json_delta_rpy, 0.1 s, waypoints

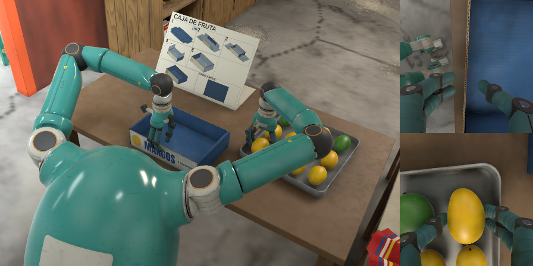R 539 -323 832, 0 1 -100, 39 92 1, 50, tips 0 -35 146, 12 31 147, -12 33 147. L 370 -9 889, -1 -1 -100, 95 -30 0, 33, tips 0 26 145, 12 -24 147, -12 -24 146. Base. Camera -627 -400 1839, 74 19 -64, 29 -96 5

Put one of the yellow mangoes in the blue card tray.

{"right": {"position": {"x": 0.0, "y": -0.1, "z": 0.8}, "rotation": {"roll": 0.0, "pitch": 0.0, "yaw": 0.1}, "grip": 0.26, "thumb": {"thumb_x": 0.0, "thumb_y": 15.9, "thumb_z": -3.3}, "index": {"index_x": 0.0, "index_y": -9.6, "index_z": -2.0}, "middle": {"middle_x": 0.0, "middle_y": -11.1, "middle_z": -2.0}}, "left": {"position": {"x": -1.1, "y": 36.4, "z": 40.6}, "rotation": {"roll": 0.1, "pitch": 0.0, "yaw": 0.1}, "grip": 0.31, "thumb": {"thumb_x": 0.0, "thumb_y": 2.5, "thumb_z": -0.2}, "index": {"index_x": 0.0, "index_y": -2.9, "index_z": -0.1}, "middle": {"middle_x": 0.0, "middle_y": -3.1, "middle_z": 0.0}}, "base": {"forward": 0.3, "left": -0.3, "turn_left": 0.0}}
